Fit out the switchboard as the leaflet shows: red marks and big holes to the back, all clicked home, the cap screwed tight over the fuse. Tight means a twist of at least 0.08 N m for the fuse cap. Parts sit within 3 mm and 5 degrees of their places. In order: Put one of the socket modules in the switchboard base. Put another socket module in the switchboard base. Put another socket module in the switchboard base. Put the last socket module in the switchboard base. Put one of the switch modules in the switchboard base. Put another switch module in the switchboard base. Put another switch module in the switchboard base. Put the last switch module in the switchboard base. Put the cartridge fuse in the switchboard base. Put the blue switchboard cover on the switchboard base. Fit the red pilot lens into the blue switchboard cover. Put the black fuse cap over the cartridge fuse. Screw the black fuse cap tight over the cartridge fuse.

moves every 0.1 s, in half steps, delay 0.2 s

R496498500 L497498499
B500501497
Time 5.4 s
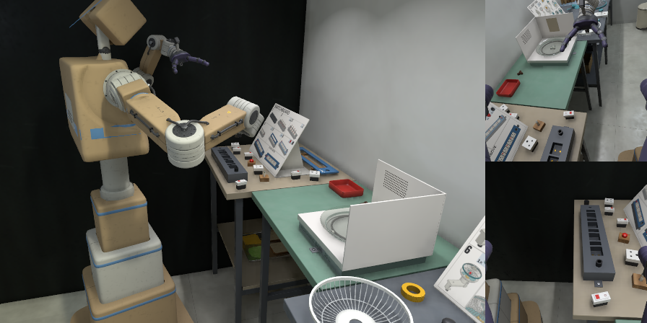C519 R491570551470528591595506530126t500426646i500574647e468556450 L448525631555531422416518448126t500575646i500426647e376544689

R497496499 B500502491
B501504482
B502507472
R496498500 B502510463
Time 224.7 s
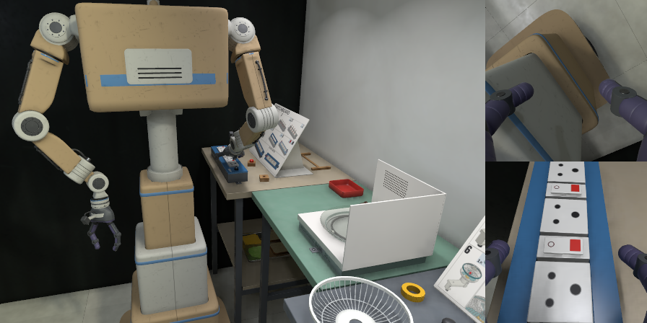C519 R487631645477555581596501527100t500440646i500557647e521560546 L383671513507598484405511528058t500538646i500463647e343559505

R500496500
R500486500e510498497
R500474500e514494492
R500468500e513492490
R500468500e510492489
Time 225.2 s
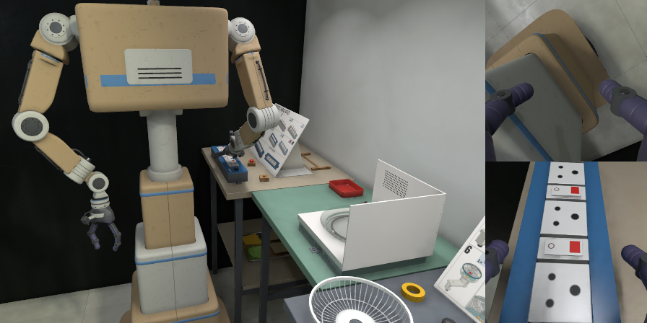C519 R487629645477555580596501527101t500441646i500558647e521560545 L383671513507598484405511528058t500538646i500463647e343559504

R500480500e506496494
R500492500e501500497
hold
hold
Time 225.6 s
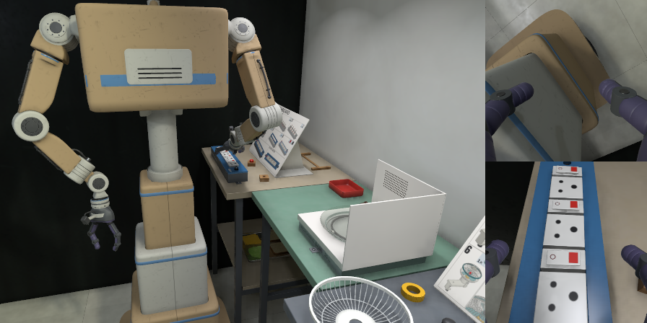C519 R487625645477555580596501527101t500441646i500558647e523558543 L383671513507598484405511528058t500538646i500463647e343559505

R500494500500506500500t500509501i500494500
R503488501500514500500t500515501i500488500
R511482503497524499500
R519480505497532499500t500507500i500488500
R528482508496538500500i500488500
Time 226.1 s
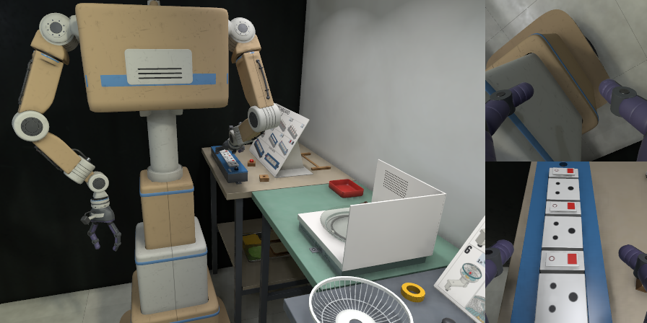C519 R488624645481555581597501523089t500448646i500553647e521559542 L383671513507598484405511528058t500538646i500463647e343559504

R538484512495540499500t500502500i500488500
R546490514495540499500t500504500i500488500
R551494516497538499500t500507500i500488500
R554500516497538499500t500511500i500488500e459512525
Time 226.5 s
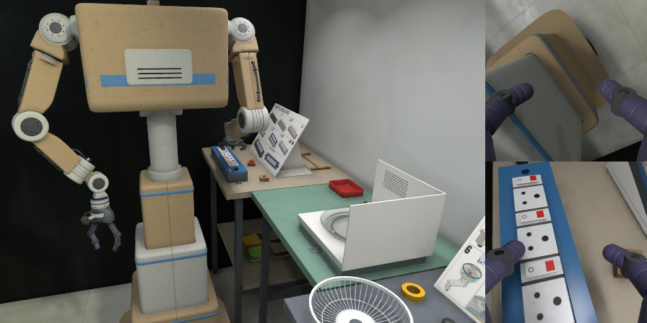C519 R494620646501558582600501498067t500455647i500539647e511560539 L383671513507598484405511528058t500538646i500463647e343559504

R553506517496540500500t500512500i500489500e460512534
R550512517496540500500t500512500i500495500
R545516517496540500500t500506500
R535522512496538500500t500510497i500484495
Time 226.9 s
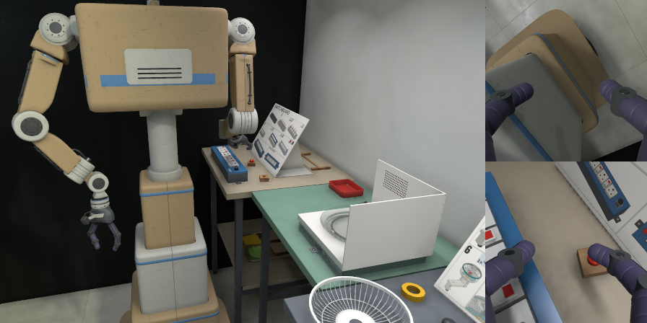C519 R505621650523560577596501471043t500466647i500526647e503563544 L383671513507598484405511528058t500538646i500463647e343559504

R527526510497536502500t500505500i500498500
R515522505497530502500t500510497i500488496
R507516503497520502500t500500501i500506502
R503508501497510499500
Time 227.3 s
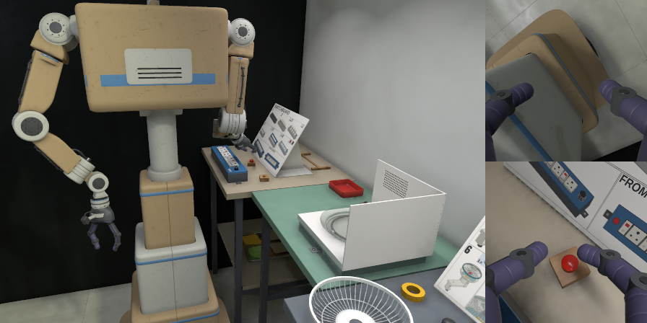C519 R514625652542562567584501446022t500477645i500516645e493565554 L383671513507598484405511528058t500538646i500463647e343559505

hold
Ri500504501
hold
hold
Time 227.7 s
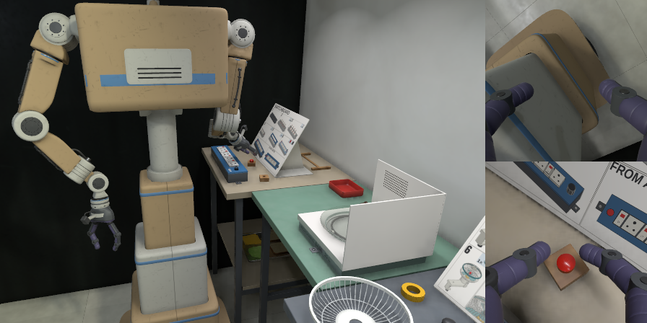C519 R515628652548563561579500439026t500478646i500520646e489565558 L383671513507598484405511528058t500538646i500463647e343559505

R502502499
R502510499
R502518499
R502524499501502502500
R502528499
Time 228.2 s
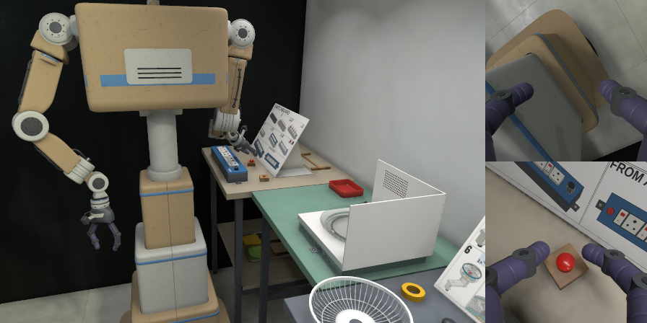C519 R515629652548563561579500439028t500477646i500522647e489565559 L383671513507598484405511528058t500538646i500463647e343559505

R502528499500500500500
R500522500
R500514500
R501506497
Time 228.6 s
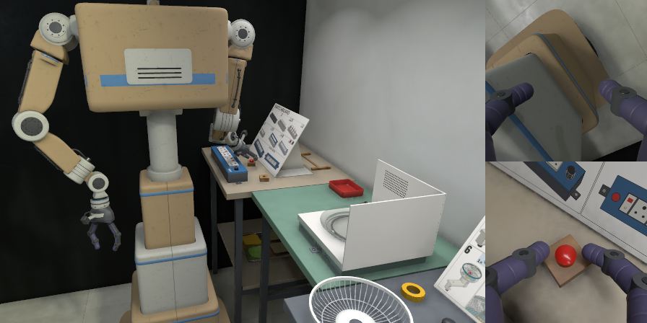C519 R515635652548563561578500438028t500477646i500522647e488565562 L383671513507598484405511528058t500538646i500463647e343559505

hold
hold
R502498499t500505500i500495500
R502496499
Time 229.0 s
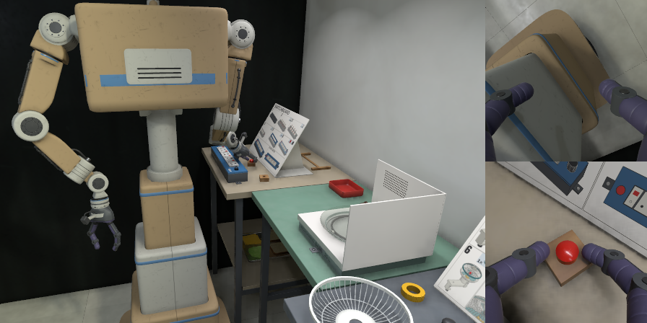C519 R515637653548563561579500438028t500477646i500522647e488565563 L383671513507598484405511528058t500538646i500463647e343559505

R502494499t500505500
Rt500505500i500495500
R501498497t500505500i500495500
R501496497t500502499i500497499
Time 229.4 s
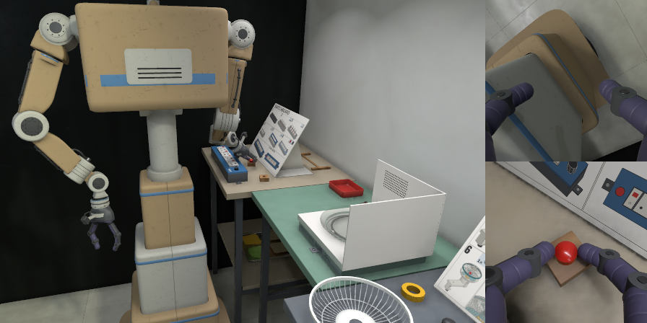C519 R515636653548563561579500438020t500482646i500518647e488565562 L383671513507598484405511528058t500538646i500463647e343559505

R502484499t500504498i500492497
R502470499t500507496i500487494
R502464499t500508497
R500466500t500509497i500488495
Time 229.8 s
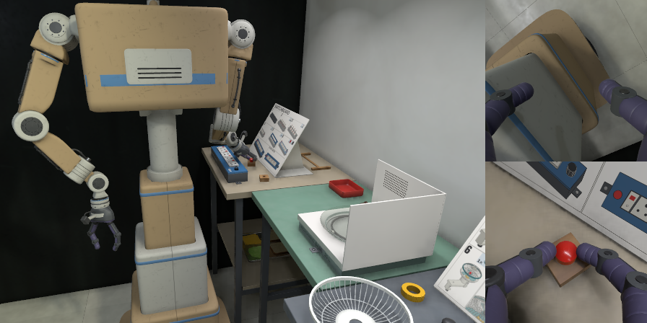C519 R515634652548563561579500438017t500483646i500516647e488565562 L383671513507598484405511528058t500538646i500463647e343559505

R500476500
hold
hold
hold
